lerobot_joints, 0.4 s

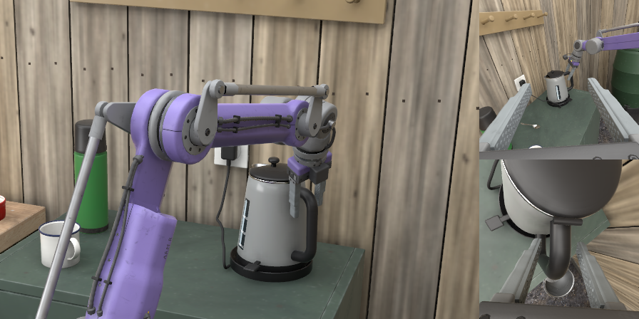R joints 15 23 95 15 63 108, 625 -298 169, 42 10 -90, 73 -62 27, 49. L joints 55 -13 83 86 113 83, 323 251 468, 52 -85 -11, -85 -52 -2, 80. Torso joints 324. Camera -879 -630 734, 91 29 -29, 31 -95 3
{"right_j1.pos": 15.4, "right_j2.pos": 22.5, "right_j3.pos": 95.2, "right_j4.pos": 14.9, "right_j5.pos": 63.0, "right_j6.pos": 108.3, "right_grip.pos": 62, "left_j1.pos": 54.9, "left_j2.pos": -13.1, "left_j3.pos": 83.4, "left_j4.pos": 86.1, "left_j5.pos": 112.8, "left_j6.pos": 83.0, "left_grip.pos": 100, "t1.pos": 324.3}

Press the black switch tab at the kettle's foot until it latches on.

{"right_j1.pos": 16.8, "right_j2.pos": 13.4, "right_j3.pos": 87.0, "right_j4.pos": 14.3, "right_j5.pos": 63.9, "right_j6.pos": 105.1, "right_grip.pos": 48, "left_j1.pos": 55.0, "left_j2.pos": -13.0, "left_j3.pos": 83.4, "left_j4.pos": 86.2, "left_j5.pos": 112.8, "left_j6.pos": 83.1, "left_grip.pos": 100, "t1.pos": 324.3}
